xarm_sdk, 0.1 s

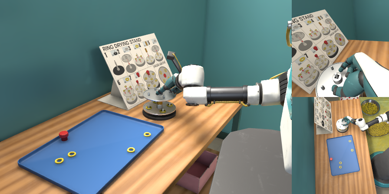R 462 -558 108, 75 -6 -66, -6 -100 3, 24, tips 15 20 124, 15 73 126, 6 44 73, -10 41 62, -22 40 56. Base. Camera 137 380 502, 36 -85 -39, -92 -39 0
arm.set_servo_cartesian([461.5, -558.0, 108.4, 177.2, -48.6, -1.1])
arm.set_gripper_position(209)
arm.move_thumb(15.4, 19.8, 124.0)
arm.move_index(15.4, 73.1, 125.6)
arm.move_middle(6.3, 43.7, 72.8)
arm.move_ring(-9.9, 40.9, 62.3)
arm.move_little(-21.9, 40.0, 56.2)
base.move(0.0, 0.0, 0.0)

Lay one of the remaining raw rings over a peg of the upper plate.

arm.set_servo_cartesian([452.9, -526.2, 122.4, 177.2, -48.5, -1.2])
arm.set_gripper_position(208)
arm.move_index(15.4, 72.7, 125.7)
arm.move_middle(6.3, 43.5, 74.4)
arm.move_ring(-9.9, 41.0, 64.1)
arm.move_little(-21.5, 39.8, 58.1)
base.move(0.1, -0.1, 0.0)
